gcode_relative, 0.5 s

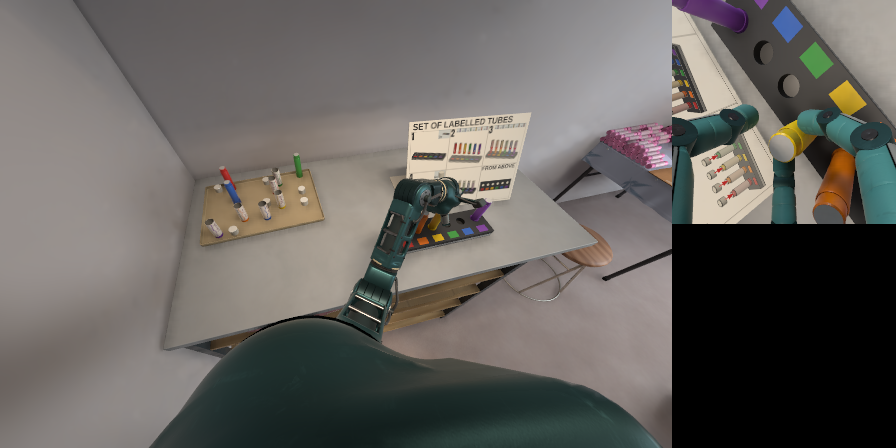R 416 -474 107, 9 -49 -87, -17 85 -50, 33, tips 0 -32 153, 18 11 153, -18 11 153. Base. Head -18 53. Camera 100 -23 641, 56 -19 -80, -32 -95 0

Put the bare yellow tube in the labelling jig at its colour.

G91 G1 X0.2 Y-0.1 Z-0.9 A0.0 B0.0 C0.0 S34.6
M100 (thumb) 0.0 -1.2 0.0
M100 (index) 7.8 3.9 2.8
M100 (middle) -7.6 4.0 2.5
